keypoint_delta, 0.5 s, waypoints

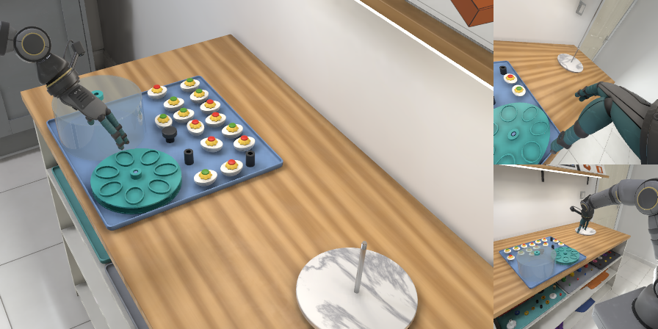R -275 801 1064, 16 97 21, 74 3 -67, 81, tips 13 -10 103, 20 89 104, 5 90 105. Base. Camera 1021, 0 64 77, 100 0 0

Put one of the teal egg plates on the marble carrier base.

R502497505516501503508496495
